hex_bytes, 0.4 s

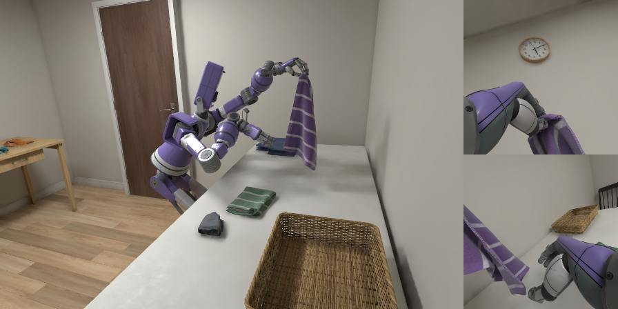R 183 369 1418, 82 55 15, 18 0 -98, 52, tips 15 13 125, 21 80 125, 4 81 125, -13 81 122. L 351 52 1427, 61 59 -53, -44 81 38, 1, tips 16 -38 124, 21 -53 126, 6 -54 127, -13 -47 122. Base. Camera 1393, -1 30 95, 100 5 0

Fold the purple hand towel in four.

80080080080080080073F800800800800800800800800800800800800800800800800800800FFF800800800800800800800800800800800800800800800
